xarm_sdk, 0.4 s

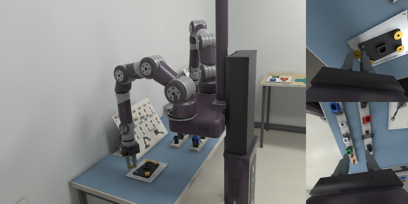R 235 -414 254, 0 1 -100, 100 -4 0, 48. L 376 164 66, -1 0 -100, -62 -78 0, 23. Base. Camera -364 1106 762, 50 -82 -29, -86 -50 -8
right.set_servo_cartesian([234.9, -414.5, 253.6, -179.7, -0.4, 87.8])
right.set_gripper_position(434)
left.set_servo_cartesian([376.0, 163.9, 65.8, 179.7, 0.5, -38.5])
left.set_gripper_position(211)
base.move(0.0, 0.0, 0.0)

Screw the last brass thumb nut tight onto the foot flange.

right.set_servo_cartesian([234.9, -414.7, 253.5, -179.7, -0.4, 87.8])
left.set_servo_cartesian([369.9, 145.0, 47.7, 180.1, 0.5, -23.1])
left.set_gripper_position(63)
